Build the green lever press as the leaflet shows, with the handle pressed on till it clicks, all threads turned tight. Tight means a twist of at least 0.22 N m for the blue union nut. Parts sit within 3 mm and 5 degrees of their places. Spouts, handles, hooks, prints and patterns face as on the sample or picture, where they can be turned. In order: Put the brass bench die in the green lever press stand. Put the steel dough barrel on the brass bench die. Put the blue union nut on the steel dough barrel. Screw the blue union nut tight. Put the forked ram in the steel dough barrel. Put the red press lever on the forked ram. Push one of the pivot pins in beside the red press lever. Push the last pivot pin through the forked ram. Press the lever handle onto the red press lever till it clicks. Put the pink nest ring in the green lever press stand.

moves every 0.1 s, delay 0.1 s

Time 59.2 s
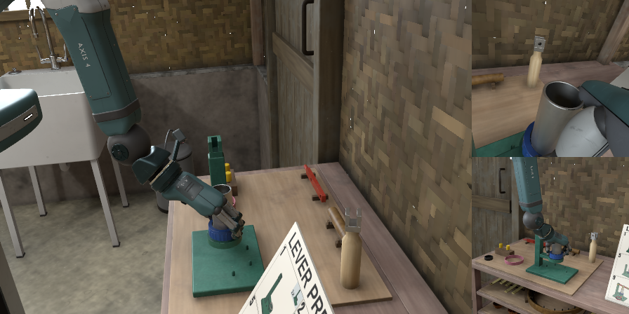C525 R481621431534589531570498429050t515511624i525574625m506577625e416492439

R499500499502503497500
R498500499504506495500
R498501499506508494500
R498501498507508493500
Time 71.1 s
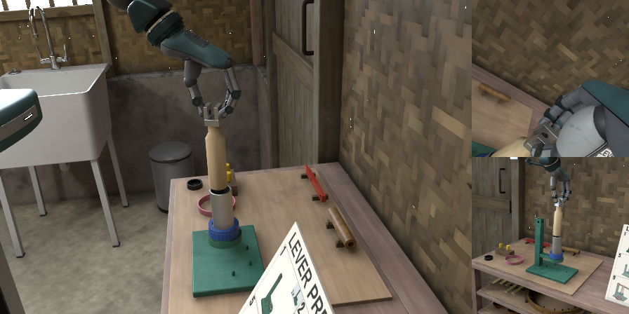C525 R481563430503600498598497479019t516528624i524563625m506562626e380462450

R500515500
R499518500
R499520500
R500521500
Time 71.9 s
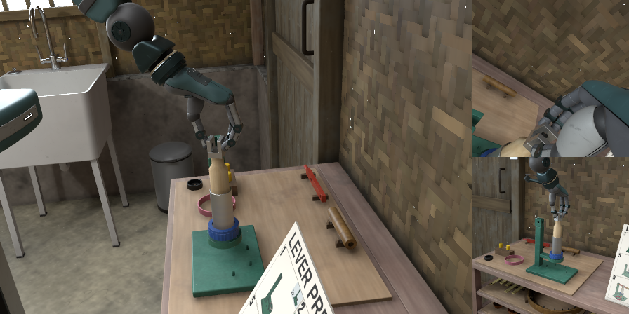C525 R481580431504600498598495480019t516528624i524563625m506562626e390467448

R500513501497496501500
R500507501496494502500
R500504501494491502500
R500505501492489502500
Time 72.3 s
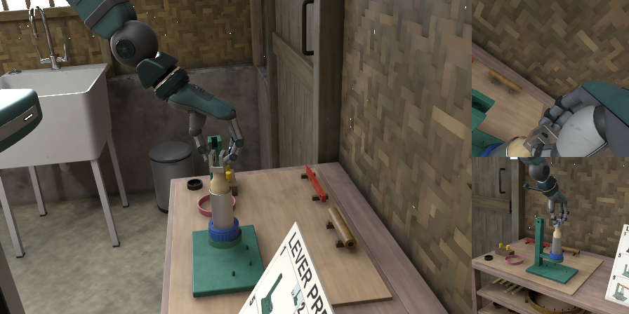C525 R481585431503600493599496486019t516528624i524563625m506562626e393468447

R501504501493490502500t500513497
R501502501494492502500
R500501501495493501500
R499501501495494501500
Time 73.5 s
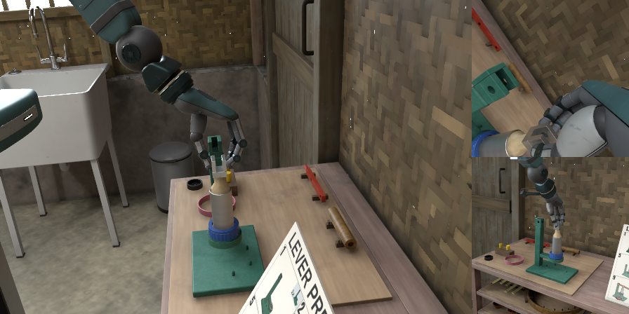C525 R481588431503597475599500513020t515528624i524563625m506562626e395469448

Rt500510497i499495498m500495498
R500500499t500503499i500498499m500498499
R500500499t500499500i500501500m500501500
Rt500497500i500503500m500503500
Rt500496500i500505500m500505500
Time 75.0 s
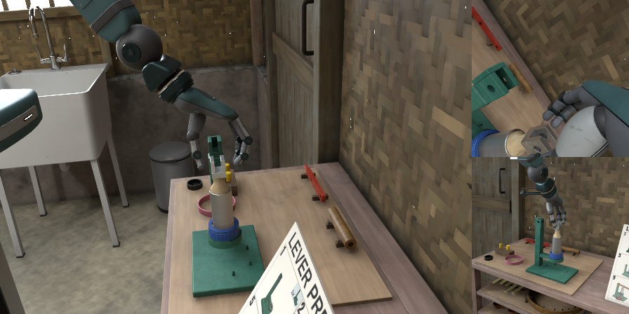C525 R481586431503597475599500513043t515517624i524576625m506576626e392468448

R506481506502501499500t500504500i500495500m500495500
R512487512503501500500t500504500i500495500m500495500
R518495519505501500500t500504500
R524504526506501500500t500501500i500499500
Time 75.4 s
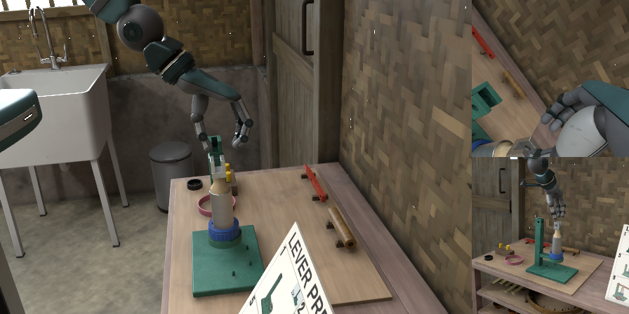C525 R485579435504597478599499512032t515522624i524570625m506570626e392467450

R527512532506501500500t500506499i500497499m500497499
R530519535506500500500t500502500i500498500m500499500
R530524536505499500500t500506499i499496500m500497499
R530527537505499500500t500499500i500501500m500501500
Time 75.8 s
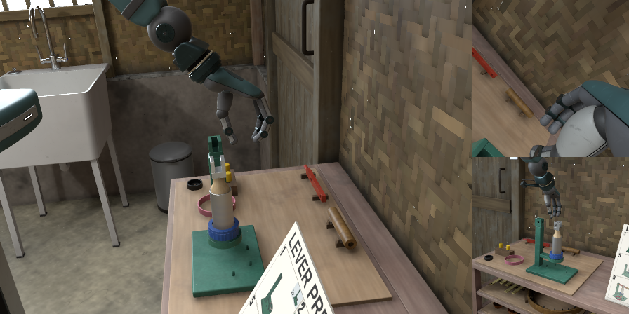C525 R497585449503599487599499511026t516526624i524567625m506567625e403475454

R529528537505499500500
R529529537505499500500
R529530536504499499500
R529530536504500499500
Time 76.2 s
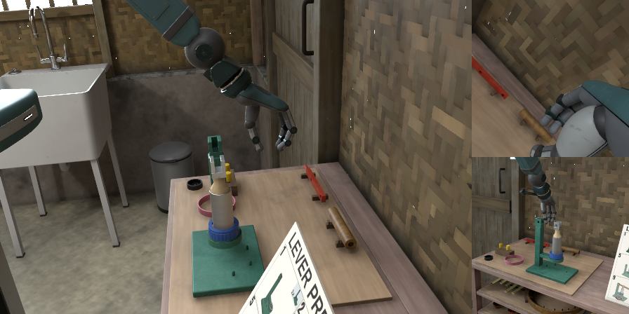C525 R509598465502600493599499512027t515526624i524568625m506568625e416488460

R529529535505500500500
R529529535504500500500
R530530535504501500500
R531530534505501500500
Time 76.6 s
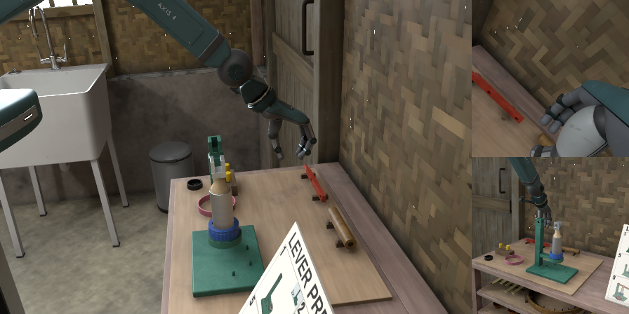C525 R520609479501600499599499512027t515526624i524568625m506568625e423500465

R531529533504501500500
R529528530504501500500
R525526527504502500500
R517522518
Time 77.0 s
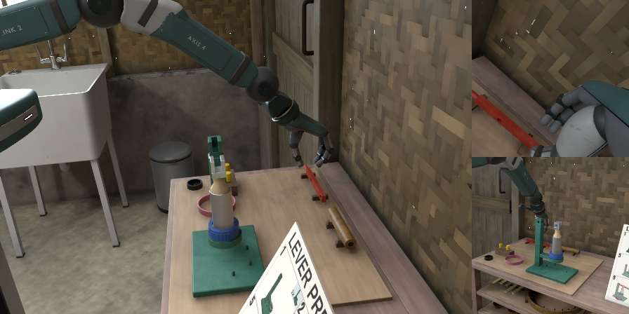C525 R534623495499600505599501510027t515526624i524568625m506568625e432529472

R508517509
R503509503
hold
hold
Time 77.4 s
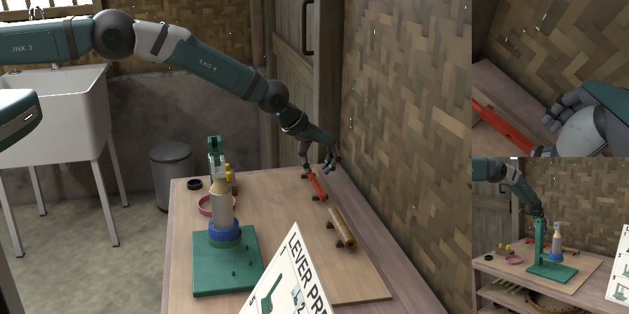C525 R537629499499600507600500510027t515526624i524568625m506568625e432536473

R500499500500500500500
hold
hold
R500507499
R500513498
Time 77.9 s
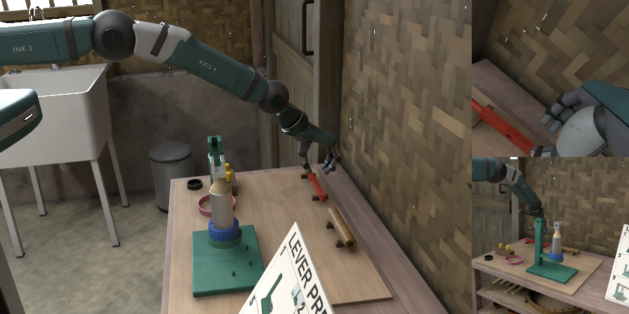C525 R537629499499600507600500510027t515526624i524568625m506568625e432536473

R500517499500501501500
R500518499
R499517500
R500514500
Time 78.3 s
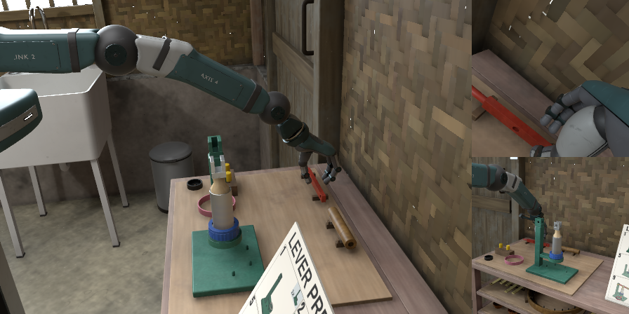C525 R537637498498600507600501509027t515526624i524568625m506568625e432545473

R500508500
hold
hold
hold
hold
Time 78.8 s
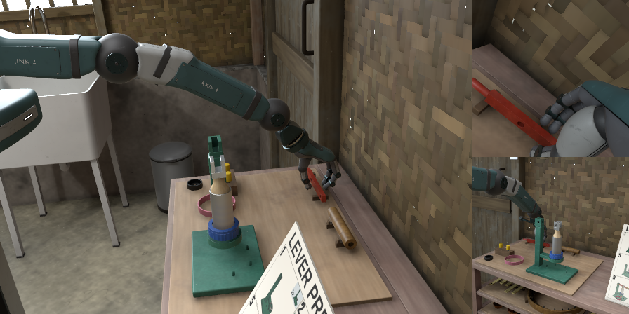C525 R537639498498600507600501509027t515526624i524568625m506568625e432547473

hold
R501499501
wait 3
Rt500504500i500496500m500496500
hold
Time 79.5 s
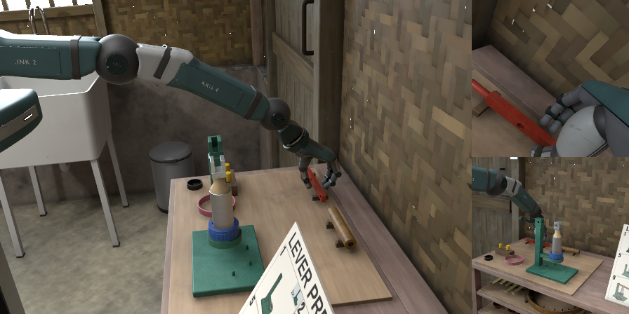C525 R537639499498600507600501509027t515526624i524568625m506568625e432548473

Rm500496500
Rt500503500i500496500m500496500
Rt500503500m500496500
Ri500496500m500496500
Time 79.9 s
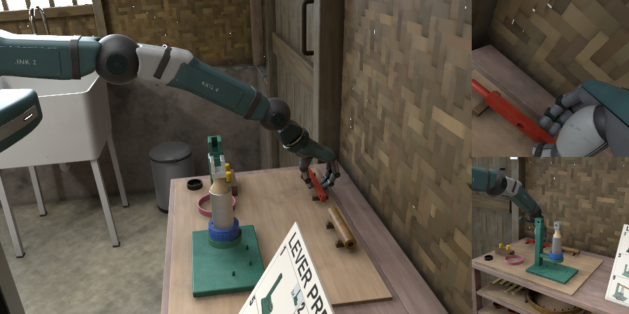C525 R537639499498600507600501509019t516530624i524564625m506563625e432548473

Rt499503500i500496500m500496500
Rt499503500i500496500m500496500
Rt500503500i500496500m500495500
Rt500504500i500496500m500495500
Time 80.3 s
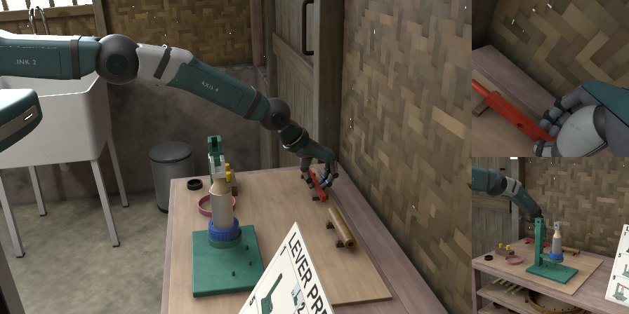C525 R537639499498600507600501509009t515533624i524558625m506558625e432548473

Rt500499500i500496500m501500500
Ri500495500m500501500
Rt500504499i499499500m500498499
Rt501511497i499498498m499494498
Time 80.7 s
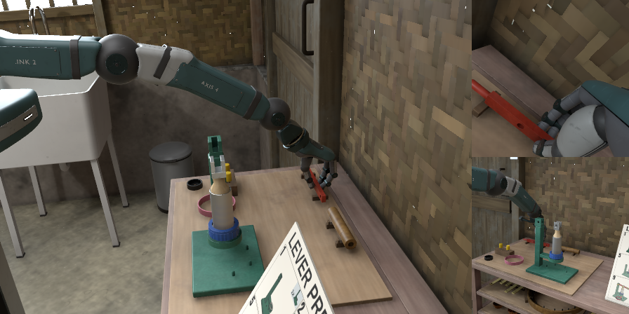C525 R537639499498600507600501509008t515532624i524555626m506557625e432548473

Rt502517495i498496497m499492497
Ri499495497
Ri499494498
Rt501514496
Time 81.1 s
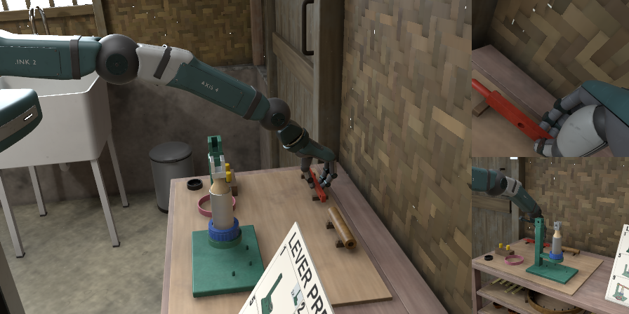C525 R537639499498600507600501509005t515535624i524556625m506555625e432548473

hold
hold
hold
R500492500
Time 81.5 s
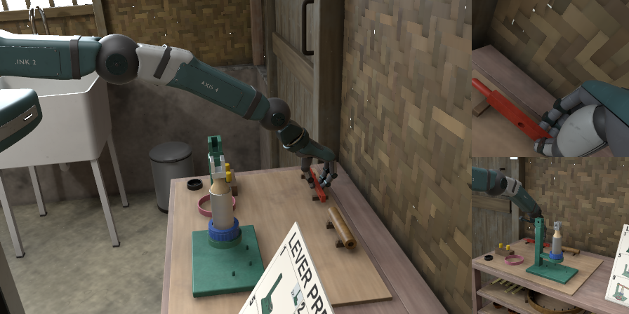C525 R537639499498600507600501509005t515535624i524556625m506555625e432548473

R499484499
R499481498502503501500
R497483496503506503500
R495486494504508505500
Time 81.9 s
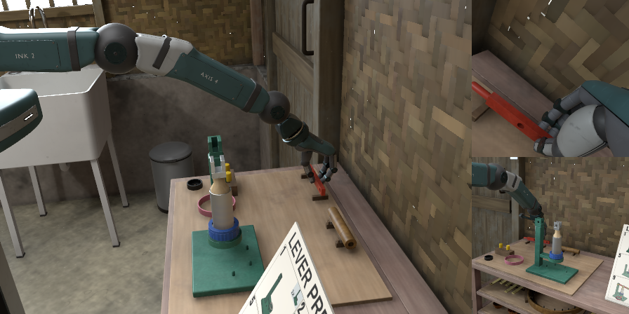C525 R537634498497600509600502506005t515535624i524556625m506555625e432540473

R493488492506511507500
R492488491507514508500
R492487490507515509500
R492487489506515509500
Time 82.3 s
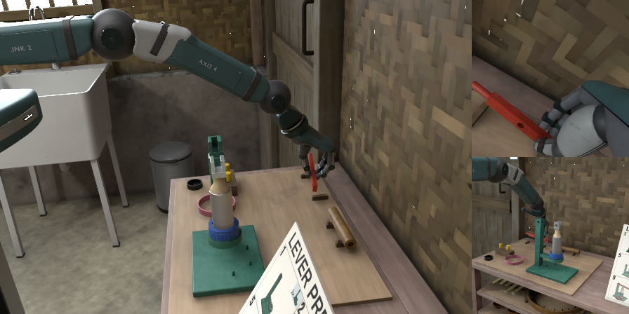C525 R534628495489598519599513489005t515535624i524556625m506555625e432534471

R491487489506515508500
R491488489506515508500
R491488490505515508500
R491488490505516508500
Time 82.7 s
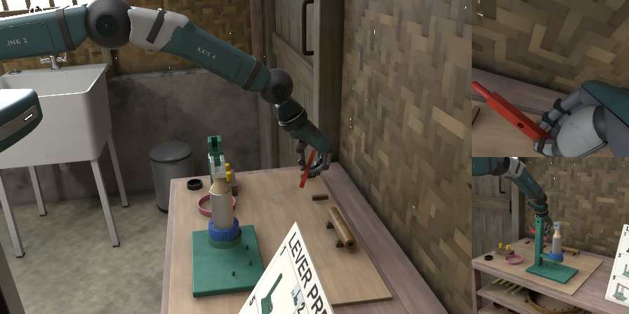C525 R530623490483594531591527469005t515535624i524556625m506555625e432528469

R491487489505516508500
R490487489504516508500
R490487489504516508500
R490487488504516508500
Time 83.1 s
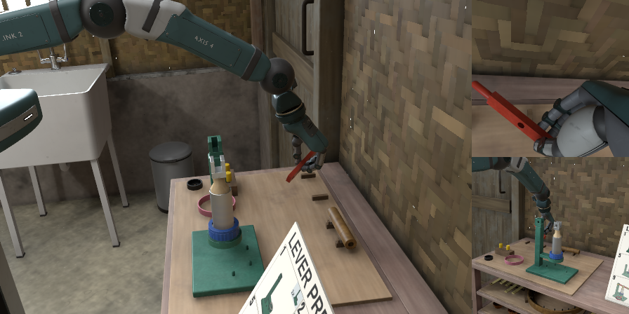C525 R525618486481589542577540451005t515535624i524556625m506555625e431522466

R489486488503516508500
R489486487503516508500t500513495m500493496
R489486487503516508500
R488486487502516508500
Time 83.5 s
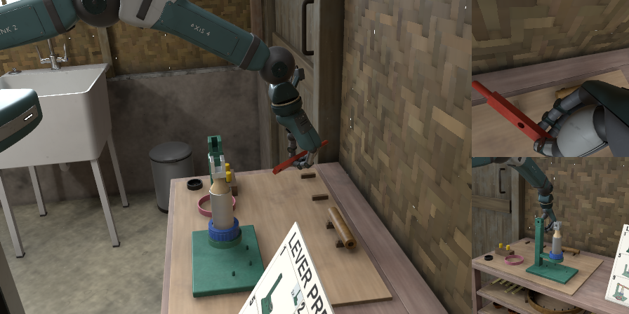C525 R521612481482584551558551436005t515535624i524556625m506555625e430517464

R488485487502517507500
R488484486502517507500
R487484485501517507500
R487483485501516507500
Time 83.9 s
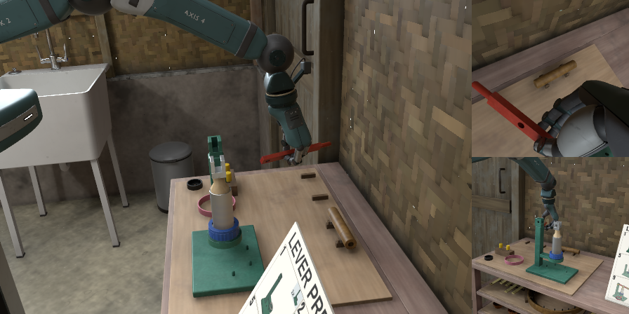C525 R516605475487581557534557425005t515535624i524556625m506555625e428510461

R486482484501516507500
R486482483500517508500
R486482483500517507500
R485482483500517507500
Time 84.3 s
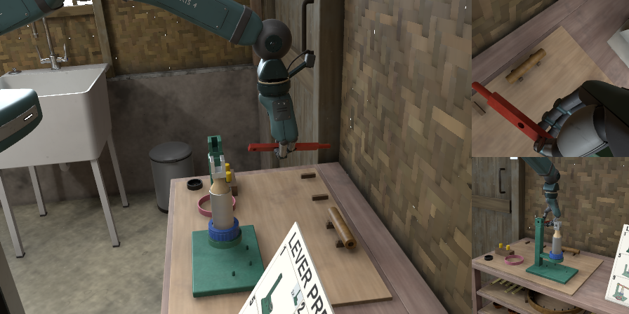C525 R511598468494580560507560420005t515535624i524556625m506555625e425504458

R485482483499517507500
R485482483499516507500
R486483484499516507500
R486485485499517507500
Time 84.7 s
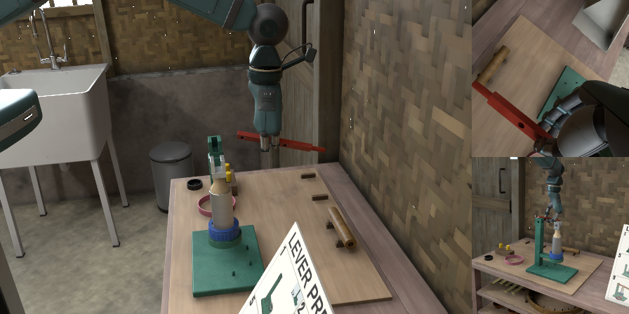C525 R505590461501580560481559421005t515535624i524556625m506555625e423498455

R486486487498517508500
R486486488498516508500
R487487488498516507500
R487488488497516507500
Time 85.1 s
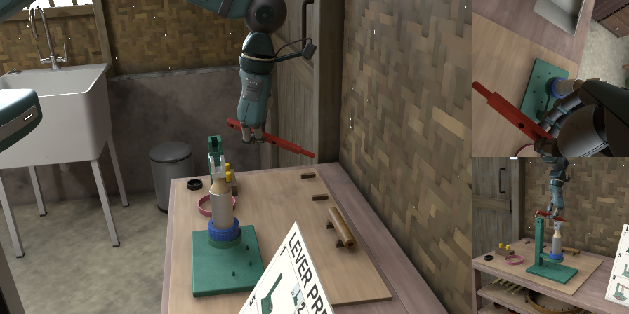C525 R499584455507583556455553428005t515535624i524556625m506555625e421495452

R487488489497516508500
R488489490496516508500
R488490491496516508500
R488491491496516508500
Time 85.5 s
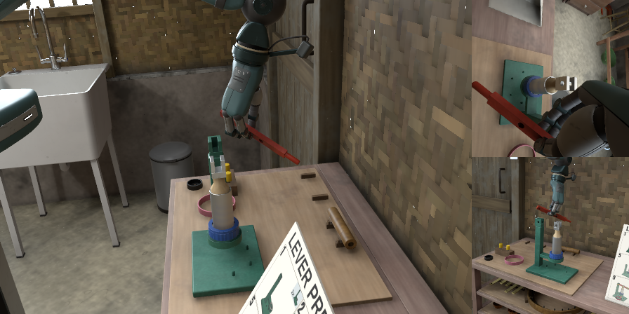C525 R494580449511586549433543439005t515535624i524556625m506555625e420494451

R488491492495516508500
R488491493495515509500
R489492493495515509500t499513496i498493497
R489493493494515509500
